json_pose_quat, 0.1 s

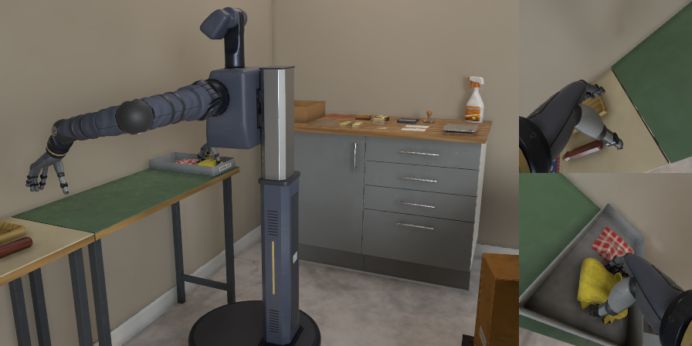R 392 -424 27, 0 0 -100, 100 -9 0, 85, tips 15 -3 124, 21 96 125, 4 97 125, -12 97 122, -27 95 107. L 492 469 145, -1 0 -100, -99 10 1, 96, tips 15 12 123, 21 -106 124, 4 -106 126, -13 -107 121, -28 -105 102. Base. Camera -706 1667 585, 36 -90 -25, -93 -37 -2
{"right": {"position": [0.392, -0.424, 0.027], "rotation": [0.001, 0.738, 0.675, 0.002], "gripper": 0.085, "thumb": [0.015, -0.003, 0.124], "index": [0.021, 0.096, 0.125], "middle": [0.004, 0.097, 0.125], "ring": [-0.012, 0.097, 0.122], "little": [-0.027, 0.095, 0.107]}, "left": {"position": [0.492, 0.469, 0.145], "rotation": [0.001, 0.670, -0.742, -0.003], "gripper": 0.096, "thumb": [0.015, 0.012, 0.123], "index": [0.021, -0.106, 0.124], "middle": [0.004, -0.106, 0.126], "ring": [-0.013, -0.107, 0.121], "little": [-0.028, -0.105, 0.102]}, "base": [0.000, 0.000, 0.000]}

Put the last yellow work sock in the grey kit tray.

{"right": {"position": [0.392, -0.424, 0.030], "little": [-0.028, 0.098, 0.106]}, "left": {"thumb": [0.015, 0.012, 0.124], "middle": [0.004, -0.107, 0.126]}}
